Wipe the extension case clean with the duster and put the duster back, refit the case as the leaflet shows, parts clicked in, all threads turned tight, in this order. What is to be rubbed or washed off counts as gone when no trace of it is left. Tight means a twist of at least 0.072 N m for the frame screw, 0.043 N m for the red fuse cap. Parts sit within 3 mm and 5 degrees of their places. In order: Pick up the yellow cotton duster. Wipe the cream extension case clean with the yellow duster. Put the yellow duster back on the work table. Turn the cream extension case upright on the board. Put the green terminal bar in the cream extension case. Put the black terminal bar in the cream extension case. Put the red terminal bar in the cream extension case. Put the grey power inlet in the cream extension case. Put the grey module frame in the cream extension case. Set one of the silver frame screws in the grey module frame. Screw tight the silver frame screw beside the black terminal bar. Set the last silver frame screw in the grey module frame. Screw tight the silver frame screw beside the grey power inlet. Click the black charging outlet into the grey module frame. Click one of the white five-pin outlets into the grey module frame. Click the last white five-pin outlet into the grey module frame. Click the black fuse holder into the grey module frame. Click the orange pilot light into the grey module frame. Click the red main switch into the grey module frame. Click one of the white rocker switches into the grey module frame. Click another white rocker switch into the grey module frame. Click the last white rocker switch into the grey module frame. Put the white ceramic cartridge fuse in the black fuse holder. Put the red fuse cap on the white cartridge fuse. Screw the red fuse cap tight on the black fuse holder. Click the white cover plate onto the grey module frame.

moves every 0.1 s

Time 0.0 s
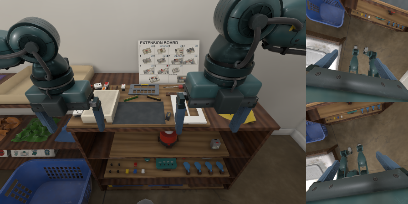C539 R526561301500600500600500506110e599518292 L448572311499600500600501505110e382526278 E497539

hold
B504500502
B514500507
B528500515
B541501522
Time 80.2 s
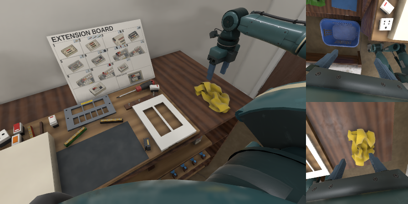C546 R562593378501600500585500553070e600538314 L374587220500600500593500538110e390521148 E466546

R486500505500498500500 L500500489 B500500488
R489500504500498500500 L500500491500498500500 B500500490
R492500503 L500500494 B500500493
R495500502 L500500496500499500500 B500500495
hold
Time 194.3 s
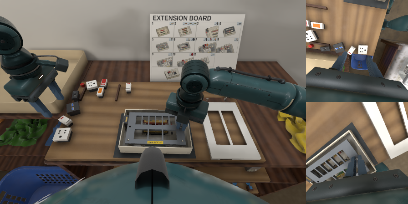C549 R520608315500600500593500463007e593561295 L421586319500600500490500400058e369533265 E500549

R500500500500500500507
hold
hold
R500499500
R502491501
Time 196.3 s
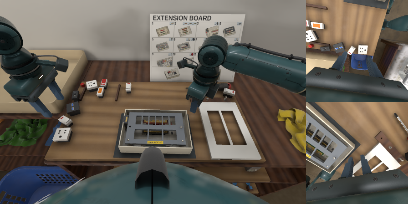C549 R534601331500600500552500586022e599551294 L421586319500600500490500400058e369533265 E500549

R510500512500469500500
R510500513500468500500
R510500513500468500500e502493500
R511500513500468500500
R511500512500469500500
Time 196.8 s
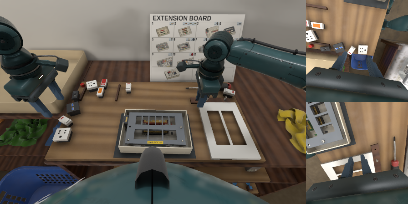C549 R539601338500600500497500600022e600549294 L421586319500600500490500400058e369533265 E500549

R511500512500469500500
R510500512500468500500
R510500512500468500500
R510500512500468500500
R511500513500469500500
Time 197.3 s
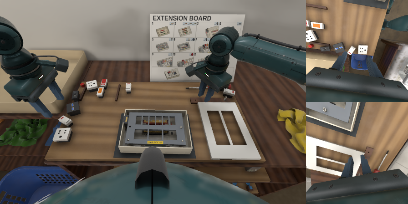C549 R545601344500600500444501583022e601548294 L421586319500600500490500400058e369533265 E500549

R510500513500469500500
R510500512500468501500
R510501512500468501500
R511501512500468500500e500494501
R509502511500468500500
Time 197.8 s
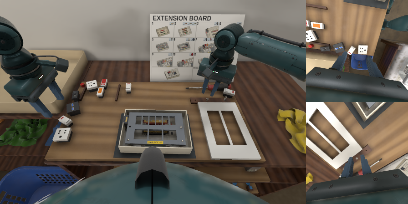C549 R550601350500600499408500539022e600546294 L421586319500600500490500400058e369533265 E500549

R508504510501470500500
R508510509500474500500
R508515508500480500500
R505518506500489500500
R502518503
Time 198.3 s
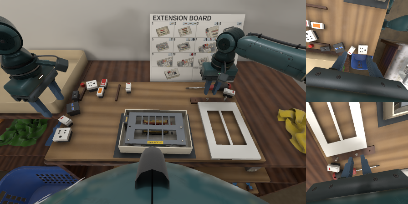C549 R554607355500600500400500500022e599548295 L421586319500600500490500400058e369533265 E500549

R500511501
hold
R500500500
hold
hold
R500507499
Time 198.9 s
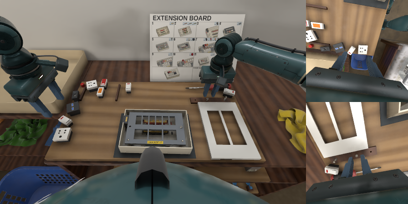C549 R554610355500600500400500500022e599549295 L421586319500600500490500400058e369533265 E500549

R501514499
R501516499
R500513500
R500508499
hold
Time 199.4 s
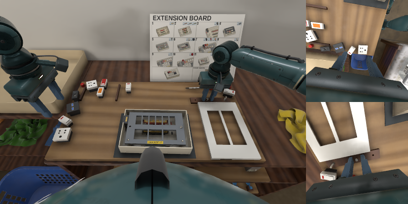C549 R554616355500600500400500500022e598552294 L421586319500600500490500400058e369533265 E500549

hold
hold
R500500501500499500477
hold
R500500500500500500500
hold
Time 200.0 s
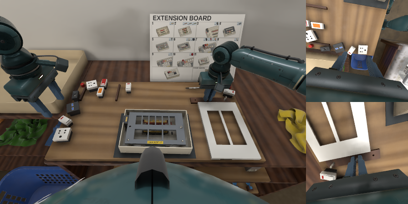C549 R554616355500600500400500499008e598552294 L421586319500600500490500400058e369533265 E500549

hold
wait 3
R500492500
R500482500
R499468500
R495462498500499500500
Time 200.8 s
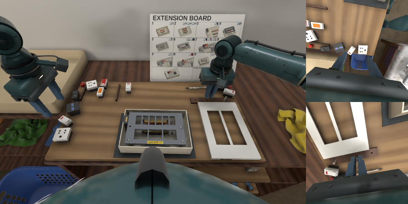C549 R554609355500600500400500500008e599549294 L421586319500600500490500400058e369533265 E500549

R481466491500494500500e499483504
R466478483500488500500
R456489478500485500500
R453496476499484500500
R452500475499484500500
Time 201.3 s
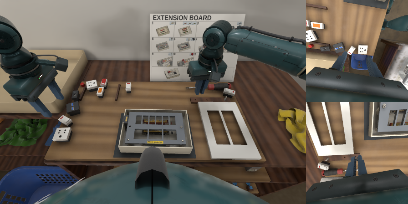C549 R537598346500600500402500480008e595545298 L421586319500600500490500400058e369533265 E500549

R452500475500483501500
R452500475500483501500
R452500475500484501500
R452500475500484500500
R452500475500484500500e466498513
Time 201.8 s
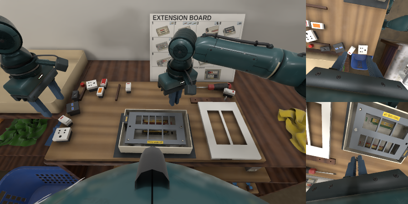C549 R513598333500600500412500452008e582546304 L421586319500600500490500400058e369533265 E500549

R452500476500484500500
R452500476500484501500
R452500475500484501500
R453500475500484501500
R457501478500485500500
